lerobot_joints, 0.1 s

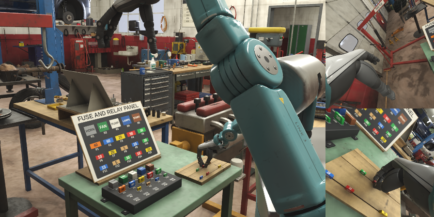R joints 57 113 -91 95 81 -11 29, 302 -688 34, 6 -3 -100, 86 -50 7, 3, tips 15 36 125, 24 54 126, 7 54 126. L joints 155 -20 -63 11 71 -108 32, 454 -19 608, 10 0 -100, -100 0 -10, 96, tips 15 12 123, 21 -106 124, 4 -106 125. Torso joints 295. Base. Camera 245 642 639, 19 -95 -25, -98 -20 2
{"right_j1.pos": 57.4, "right_j2.pos": 112.6, "right_j3.pos": -91.0, "right_j4.pos": 94.8, "right_j5.pos": 80.6, "right_j6.pos": -11.1, "right_j7.pos": 29.0, "right_grip.pos": 3, "right_thumb_x.pos": 14.9, "right_thumb_y.pos": 35.7, "right_thumb_z.pos": 124.7, "right_index_x.pos": 24.4, "right_index_y.pos": 54.3, "right_index_z.pos": 125.6, "right_middle_x.pos": 7.0, "right_middle_y.pos": 53.8, "right_middle_z.pos": 125.9, "left_j1.pos": 155.3, "left_j2.pos": -20.1, "left_j3.pos": -62.9, "left_j4.pos": 11.3, "left_j5.pos": 71.0, "left_j6.pos": -108.0, "left_j7.pos": 31.6, "left_grip.pos": 100, "left_thumb_x.pos": 15.2, "left_thumb_y.pos": 12.0, "left_thumb_z.pos": 123.1, "left_index_x.pos": 21.2, "left_index_y.pos": -105.7, "left_index_z.pos": 124.2, "left_middle_x.pos": 4.1, "left_middle_y.pos": -106.2, "left_middle_z.pos": 125.3, "t1.pos": 294.6, "forward.pos": 0.0, "left.pos": 0.0, "turn_left.pos": 0.0}

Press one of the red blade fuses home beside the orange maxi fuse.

{"right_j1.pos": 57.0, "right_j2.pos": 114.1, "right_j3.pos": -88.8, "right_j4.pos": 96.0, "right_j5.pos": 83.3, "right_j6.pos": -12.8, "right_j7.pos": 26.6, "right_grip.pos": 0, "right_thumb_x.pos": 15.9, "right_thumb_y.pos": 45.0, "right_thumb_z.pos": 121.7, "right_index_x.pos": 23.3, "right_index_y.pos": 52.0, "right_index_z.pos": 124.0, "right_middle_x.pos": 5.9, "right_middle_y.pos": 49.3, "right_middle_z.pos": 123.3, "left_j1.pos": 155.3, "left_j2.pos": -20.1, "left_j3.pos": -62.9, "left_j4.pos": 11.2, "left_j5.pos": 71.0, "left_j6.pos": -108.0, "left_j7.pos": 31.5, "left_grip.pos": 100, "left_thumb_x.pos": 15.2, "left_thumb_y.pos": 12.0, "left_thumb_z.pos": 123.1, "left_index_x.pos": 21.2, "left_index_y.pos": -105.7, "left_index_z.pos": 124.2, "left_middle_x.pos": 4.1, "left_middle_y.pos": -106.2, "left_middle_z.pos": 125.3, "t1.pos": 294.6, "forward.pos": 0.0, "left.pos": 0.0, "turn_left.pos": 0.0}
